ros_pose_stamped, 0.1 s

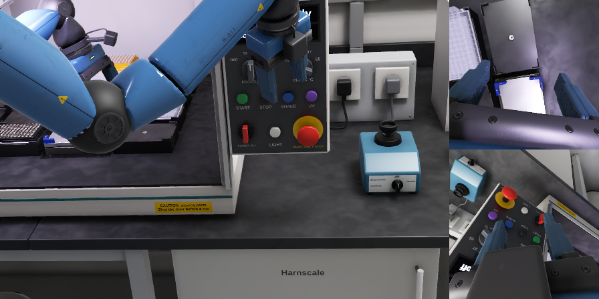R 660 -247 258, 29 24 -92, -96 5 -29, 56. L 582 241 113, 24 -24 -94, -90 -42 -12, 94. Camera -41 -1005 655, 54 72 -44, 77 -63 -8
right_pose: {position: {x: 0.6597, y: -0.2470, z: 0.2581}, orientation: {x: -0.688, y: 0.699, z: -0.016, w: 0.194}}
right_gripper: {position: 0.0560}
left_pose: {position: {x: 0.5816, y: 0.2408, z: 0.1132}, orientation: {x: 0.827, y: -0.536, z: 0.167, w: 0.037}}
left_gripper: {position: 0.0940}

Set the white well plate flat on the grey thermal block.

right_pose: {position: {x: 0.6626, y: -0.2487, z: 0.2563}, orientation: {x: -0.791, y: 0.567, z: -0.052, w: 0.223}}
right_gripper: {position: 0.0490}
left_pose: {position: {x: 0.5907, y: 0.2479, z: 0.1134}, orientation: {x: 0.835, y: -0.504, z: 0.213, w: 0.052}}
